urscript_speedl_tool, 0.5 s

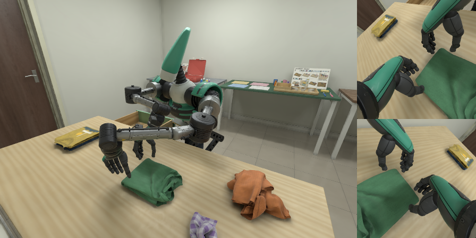R -147 436 625, 17 96 -22, -98 18 4, 45, tips 15 17 125, 21 77 126, 4 77 126, -12 77 122, -28 80 109. L -210 439 524, 26 97 -3, 57 -18 -80, 45, tips 15 -16 125, 21 -77 125, 3 -77 125, -13 -77 122, -27 -80 110. Base. Camera 1286, 0 38 92, 100 1 0

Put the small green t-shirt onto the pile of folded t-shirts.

speedl(in_tool([0.004, 0.002, 0.008, -0.01, 0.03, 0.05]), a=5) # right
rq_move(135) # right
set_thumb([0.000, 0.000, 0.000]) # right
set_index([0.000, 0.000, 0.000]) # right
set_middle([0.000, 0.000, 0.000]) # right
set_ring([0.000, 0.000, 0.000]) # right
set_little([0.000, 0.000, 0.000]) # right
speedl(in_tool([0.002, 0.000, 0.005, -0.02, 0.00, 0.01]), a=5) # left
rq_move(134) # left
set_thumb([0.000, 0.000, 0.000]) # left
set_index([0.000, 0.000, 0.000]) # left
set_middle([0.000, 0.000, 0.000]) # left
set_ring([0.000, 0.000, 0.000]) # left
set_little([0.000, 0.000, 0.000]) # left
set_base([0.000, 0.000, 0.000])
